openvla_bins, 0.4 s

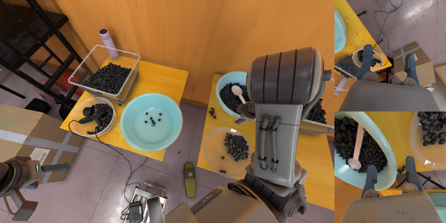R 357 15 601, 11 19 97, -41 90 -13, 64. L -340 184 357, 0 41 91, -85 48 -21, 72. Base. Head -32 66. Camera 665, 0 -41 -91

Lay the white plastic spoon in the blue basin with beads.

129 132 145 128 128 128 227 128 128 128 128 128 128 255 128 128 128 128 128
